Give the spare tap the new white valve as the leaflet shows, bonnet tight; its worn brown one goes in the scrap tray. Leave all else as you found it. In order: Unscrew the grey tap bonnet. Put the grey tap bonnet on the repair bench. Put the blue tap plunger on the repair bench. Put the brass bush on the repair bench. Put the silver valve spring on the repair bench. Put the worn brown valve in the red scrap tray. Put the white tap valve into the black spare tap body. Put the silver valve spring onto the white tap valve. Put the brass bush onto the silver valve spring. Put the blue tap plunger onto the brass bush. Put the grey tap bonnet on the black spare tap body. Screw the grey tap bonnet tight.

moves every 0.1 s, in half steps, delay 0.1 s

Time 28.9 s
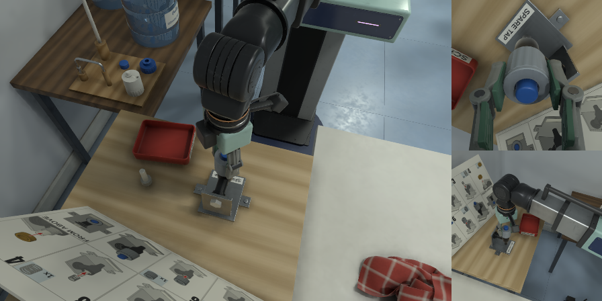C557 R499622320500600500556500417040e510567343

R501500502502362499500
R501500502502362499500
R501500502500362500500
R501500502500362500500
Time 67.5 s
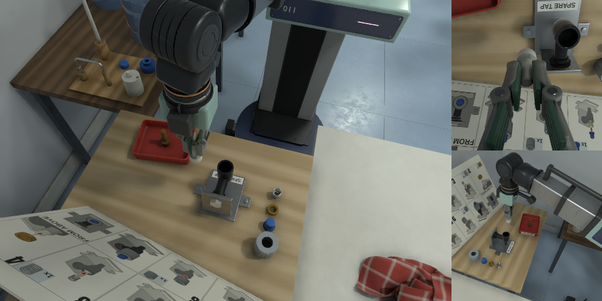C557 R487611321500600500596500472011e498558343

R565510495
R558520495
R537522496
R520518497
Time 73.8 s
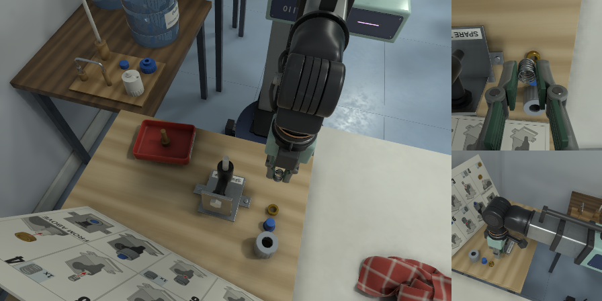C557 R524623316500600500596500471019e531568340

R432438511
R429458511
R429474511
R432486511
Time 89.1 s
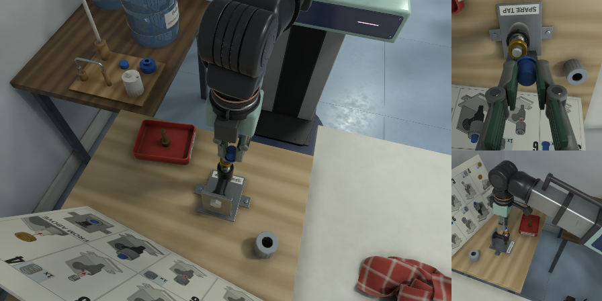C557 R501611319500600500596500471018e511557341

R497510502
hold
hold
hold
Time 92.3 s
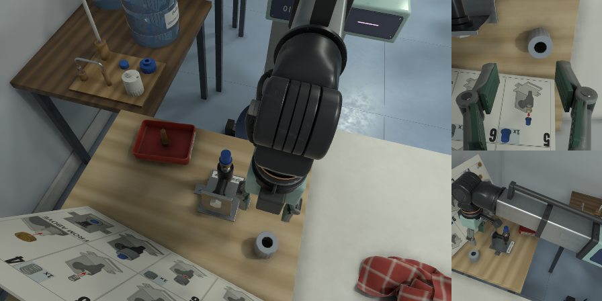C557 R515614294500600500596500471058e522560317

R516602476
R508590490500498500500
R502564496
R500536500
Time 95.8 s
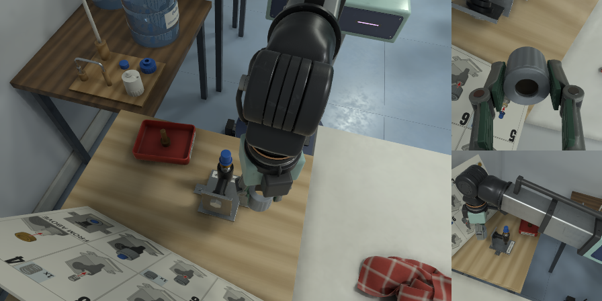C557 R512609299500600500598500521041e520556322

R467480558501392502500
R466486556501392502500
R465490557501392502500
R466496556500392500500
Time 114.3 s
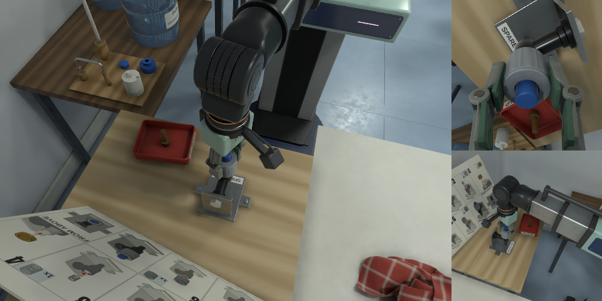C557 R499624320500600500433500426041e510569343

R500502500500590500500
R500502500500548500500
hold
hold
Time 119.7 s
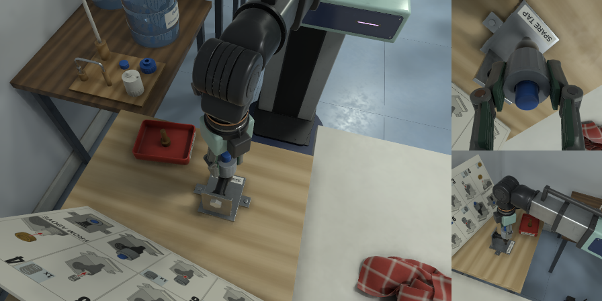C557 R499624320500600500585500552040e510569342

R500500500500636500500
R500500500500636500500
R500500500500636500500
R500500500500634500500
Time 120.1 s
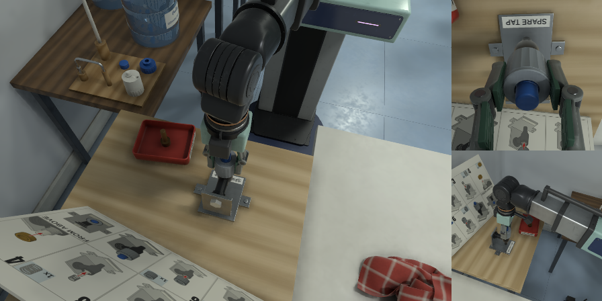C557 R499624320500600500593500464040e510569343

R500500500500634500500
R500500500500636500500
R500500500500636500500
R500500500500636500500
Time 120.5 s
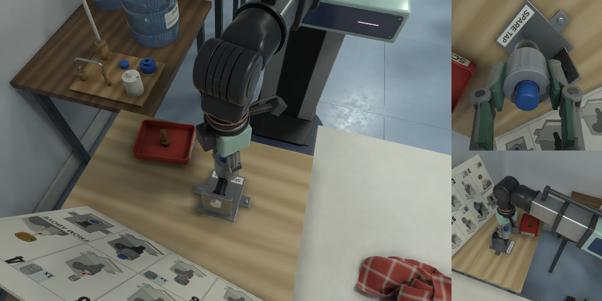C557 R499625320500600500547500412040e510569343

R500500500500636500500
R500500500500636500500
R500500500500636500500
R500500500500636500500
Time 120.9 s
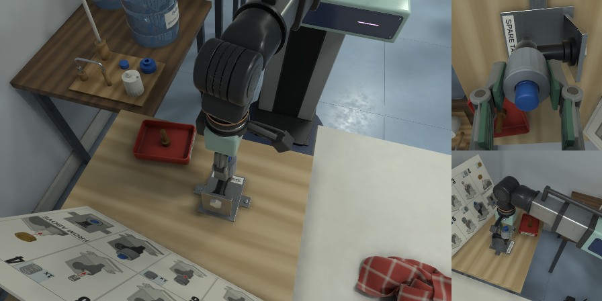C557 R499625320500600500458500409040e510569343

R500500500500638500500
R500498500500634500500
R502498499500596500500
hold
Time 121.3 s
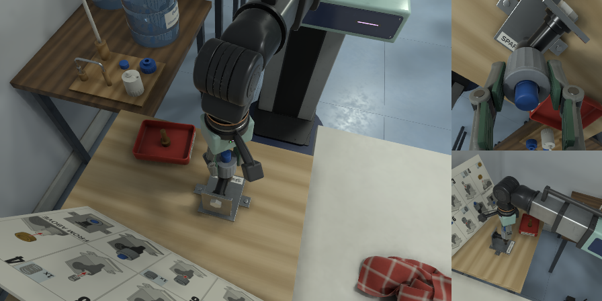C557 R499625320500600500407500464041e510569343

R500500500
hold
hold
R500500500500504500519
hold
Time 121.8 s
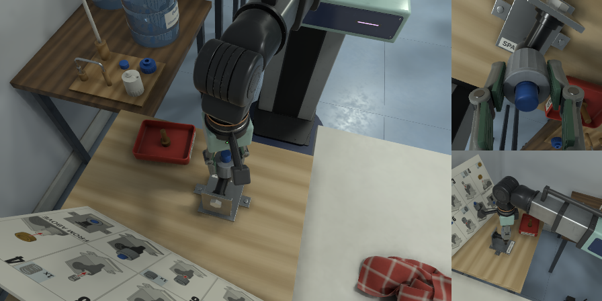C557 R499625320500600500403500476041e510569342

hold
hold
hold
hold
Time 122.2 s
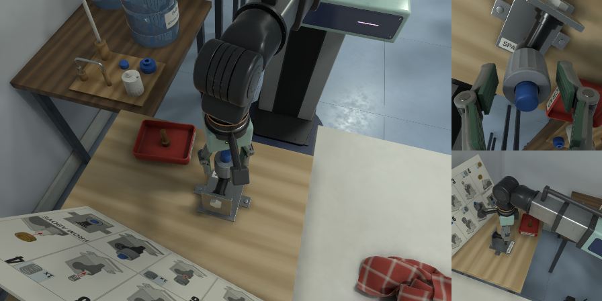C557 R499625320500600500403500477060e510569342

R500498500
R500490500
R500478500
R500464500500492500500
R500452500500478500503
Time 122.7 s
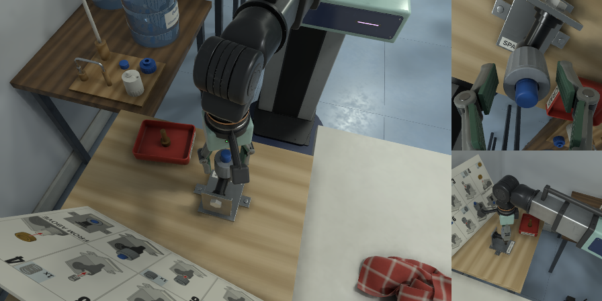C557 R499623320500600500403500478060e510568342

R500442500500446500503
R501436502500414500509
R501428506500390500500
R505420516500382500506
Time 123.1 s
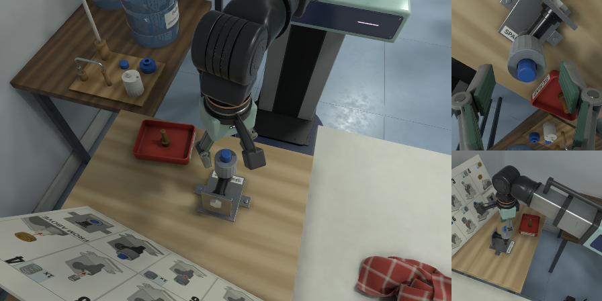C557 R499615320500600500409500459066e510560342

R508418532500380500500
R514422550500380500506
R519436568502380499500
R524450581502378499507
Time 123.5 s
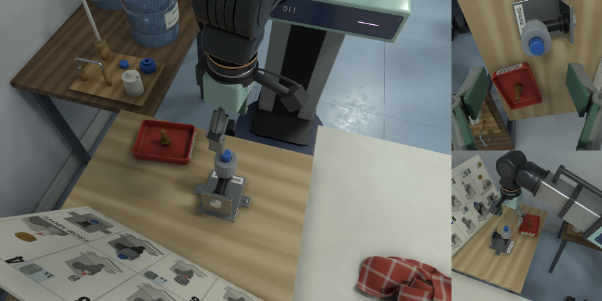C557 R500600325500600499465499406082e511548347

R527466589500378500500
R529476593500378500507
R527484589500380500500
R524490584501380502500
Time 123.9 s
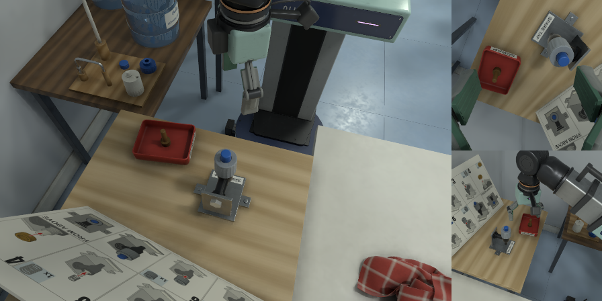C557 R504593337500600499529499404091e516543361

R519496568501380502500
R514498550501386502500
R510500527502420499500
R505500511502458499500
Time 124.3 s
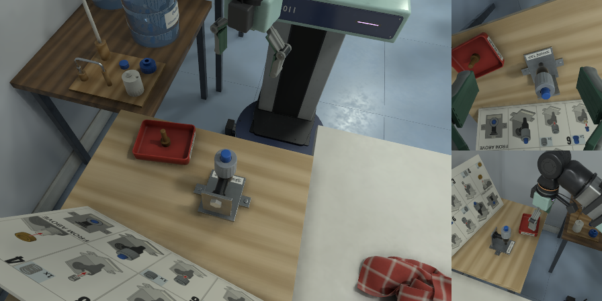C557 R508591352500600499589500455096e520542373

hold
hold
hold
hold
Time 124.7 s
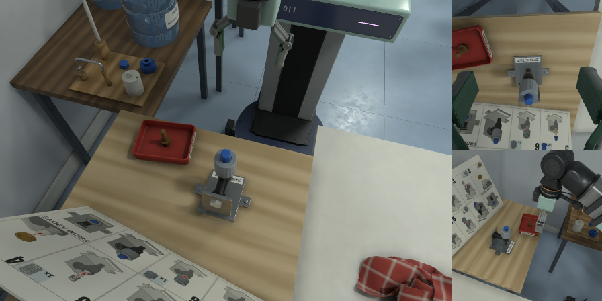C557 R509591354500600500596500472096e520542374

hold
hold
hold
hold
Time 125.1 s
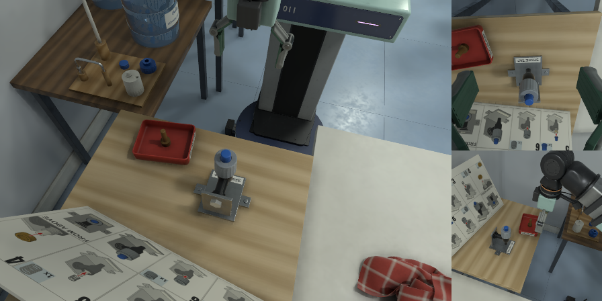C557 R509591354500600500596500472096e520542374

hold
hold
hold
hold
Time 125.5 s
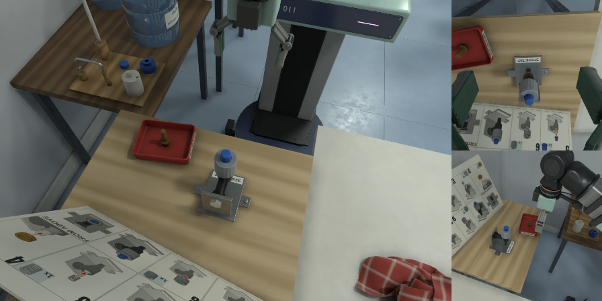C557 R509591354500600500596500472096e520542374

done
